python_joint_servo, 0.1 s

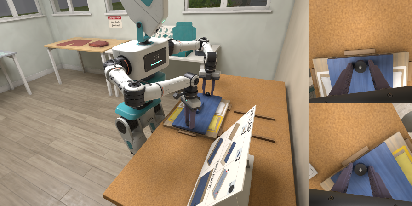R joints 89 28 -94 104 -92 86 -162, 424 -85 51, 0 0 -100, -85 53 0, 44. L joints 78 69 -83 126 -96 89 162, 355 282 51, -1 0 -100, 97 25 -1, 44. Torso joints 366. Base. Camera 835 -829 679, -57 65 -50, 77 63 -6
right.servo_j([1.547, 0.493, -1.638, 1.818, -1.611, 1.501, -2.825])
right.gripper.move(0.044)
left.servo_j([1.360, 1.205, -1.445, 2.206, -1.667, 1.561, 2.824])
left.gripper.move(0.044)
torso.move(0.366)
base.move(0.000, 0.000, 0.000)

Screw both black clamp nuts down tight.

right.gripper.move(0.004)
left.gripper.move(0.004)
